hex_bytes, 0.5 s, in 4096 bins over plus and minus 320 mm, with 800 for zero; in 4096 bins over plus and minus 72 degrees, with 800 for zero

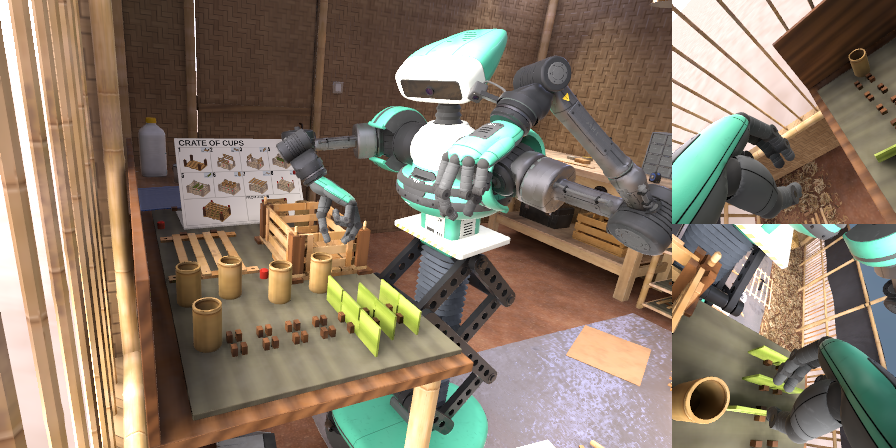R 27 345 918, 1 96 -28, 100 1 8, 24, tips 15 27 124, 23 66 125, 6 66 125, -10 40 66, -21 39 60. L 201 177 633, 0 100 0, 88 0 48, 24, tips 15 -27 125, 23 -67 125, 6 -66 125, -10 -40 66, -21 -39 59. Base. Camera 512, 2 32 95, 100 -8 0

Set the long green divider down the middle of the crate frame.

5E988C9E576876660FC11800800800800800800800800800800800800800800800800800800800800800BFB800800800800800800800800800800800800800800800800800800
